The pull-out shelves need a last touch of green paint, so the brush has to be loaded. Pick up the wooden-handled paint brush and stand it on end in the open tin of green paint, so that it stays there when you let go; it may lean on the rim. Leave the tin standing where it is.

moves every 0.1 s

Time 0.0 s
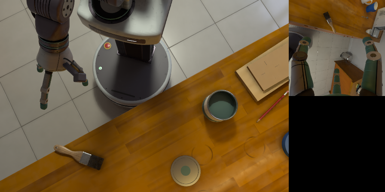C581 R440660283479583449407467485119t500431623i559534623m441534623e472592362

R498500500t500501500i499500500m501500500
R497501497500503498500t500512500i490494500m510494500
R495502493500507495500
R493505488499513492500t500511500i491495500m509495500
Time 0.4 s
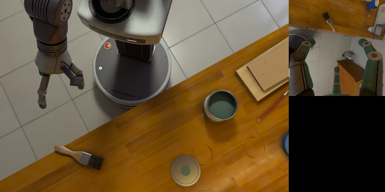C581 R439661281479584450405471492103t500442624i550529624m450529624e471592360

R490507484499518489500t500507499i491495499m509495499
R488511481499522487500t500506500i491495500m509495500
R487515479498524486500t500505500i491495500m509495500
R487520478498526486500t500505500i490494500m510494500
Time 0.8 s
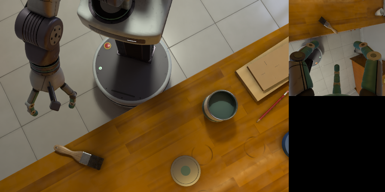C581 R434666273480587455404491525084t500449623i541524623m459524623e466592348

R487523478498526485500t500506500i491495500m509495500
R487526478498527486500t500508500i496498500m504498500
R487529478498527486500t500508500i497498500m503498500
R487532479499527487500t500501500
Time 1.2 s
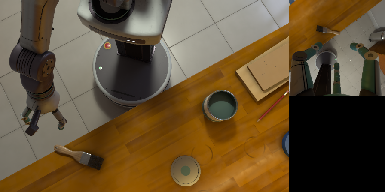C581 R429679264482590460422511561069t500458623i535520623m465520623e460596333

R487535479499527487500t500506499i485491497m515491497
R487538479499527488500t500504500i499499500m501499500
R488540479500527488500t500516498i484491496m516491496
R488542480500527488500t500501500i506503501m494503501
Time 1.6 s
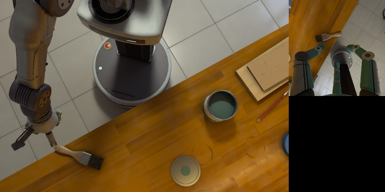C581 R424696254485593467456523587048t500466623i525514622m475514622e452605316

R488545480500528489500
R488547481501528489500t500494501
R489549481503527490500
R490548483504525491500
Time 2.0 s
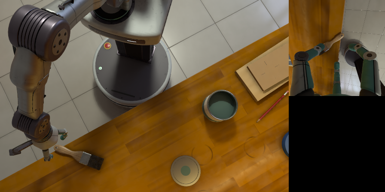C581 R419717246489596476498524597062t500462623i532519623m468519623e445621301

R491545486505523492500
R493538491505518493500
R495528494504513495500
R497517498503508497500
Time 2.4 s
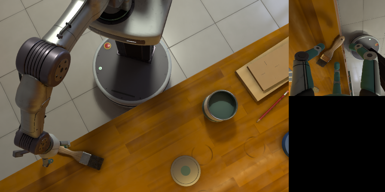C581 R417732242493599486524516596062t500462623i533519623m467519623e441639292

hold
hold
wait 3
R499499501
hold
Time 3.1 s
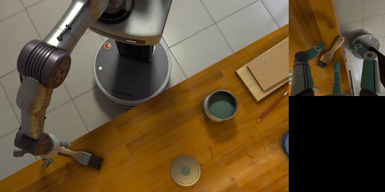C581 R416733242493599486525515596062t500462623i533519623m467519623e440641292

hold
R499500501t500501500i499499500m501499500
R500506501502500499500t500505500i496497500m504497500
R502513501505500498500
R503521500507499497500t500505500i496498500m504498500
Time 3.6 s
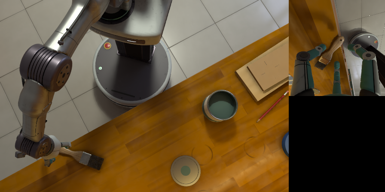C581 R417737242496600491525510596055t500466623i530517623m470517623e440645290

R503526500507499497500t500509498i489493497m511493497
R502526500506499497500t500501500i498499500m502499500
R502523501504499498500i501500500m499500500
R501517501502500499500t500497501
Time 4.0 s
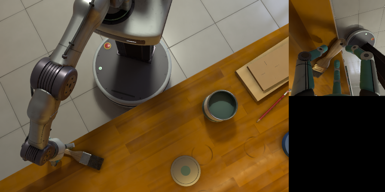C581 R418747242500600499524501597048t500468623i526515623m474515623e439660288

R500511501
R500507501500500500500
R500506501
hold
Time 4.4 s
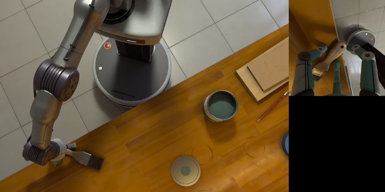C581 R418750242500600499524501597051t500468623i528516623m472516623e439664287

hold
Rt500505500i496498500m504498501
R500502501
hold
R499502501t500505500i496498500m504498500
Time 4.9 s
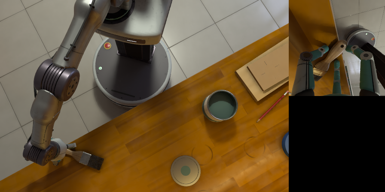C581 R419750242500600500524500597045t500472623i525514623m473515623e440664287

Rt500505500i496498500m504498500
Rt500505500i496498500m504497500
Rt500505500i496498500
Rt500505500i496498500m504498500
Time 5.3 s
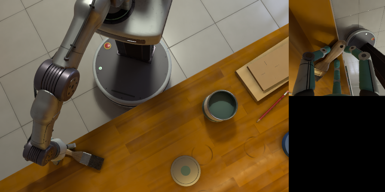C581 R419750242500600500524500597038t500476623i521512623m475514623e440664287

Rt500505500i500500501m504498500
Rt500501500i499500500m501500500
Rt500504498i494497498m504498499
Rt500507497i490494496m508495497
